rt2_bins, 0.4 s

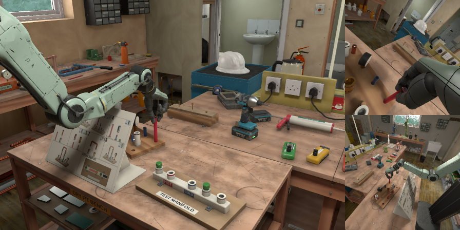R 717 -150 1001, 0 0 -100, 99 -14 0, 5, tips 19 43 149, 31 64 151, 8 68 150, -13 48 73. Base. Camera -436 -675 1516, 87 33 -37, 35 -94 -2

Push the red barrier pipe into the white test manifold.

0 118 122 156 128 128 126 255 129 129 127 128 127 127 128 127 128 128 129 125 128 128 128
